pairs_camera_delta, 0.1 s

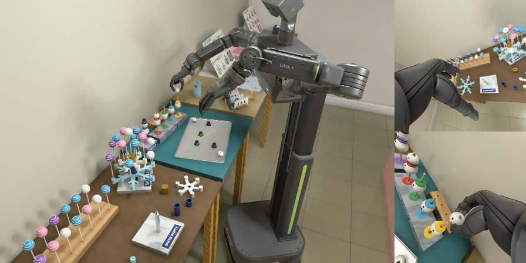R -117 -250 1922, 0 83 56, -100 1 -1, 24, tips 13 22 104, 20 58 105, 5 58 105, -8 35 48, -18 34 44. L 63 -74 1060, 0 83 56, 99 -9 14, 81, tips 13 10 103, 18 -89 104, 3 -90 105, -11 -90 102, -24 -88 86. Base. Camera 1058, 0 -83 -56

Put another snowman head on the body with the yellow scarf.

R: position x=+0 y=+15 z=+8 rotation rx=+0.0 ry=-0.2 rz=-0.1 grip=-15 thumb thumb_x=+1 thumb_y=+15 thumb_z=-5 index index_x=-1 index_y=-8 index_z=-2 middle middle_x=+1 middle_y=-8 middle_z=-2 ring ring_x=+0 ring_y=+0 ring_z=+0 little little_x=+0 little_y=+0 little_z=+0
